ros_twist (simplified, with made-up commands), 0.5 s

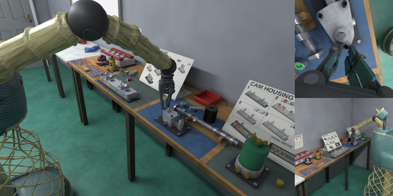R 871 -351 91, 1 1 -100, -89 46 -1, 17. Base. Camera 336 -1075 641, 43 75 -49, 87 -49 2

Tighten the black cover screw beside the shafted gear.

twist: {linear: {x: -0.011, y: 0.005, z: -0.001}, angular: {x: 0.00, y: 0.00, z: 0.61}}
gripper: {position: 0.014}
cmd_vel: {linear: {x: 0.000, y: 0.000}, angular: {z: 0.000}}
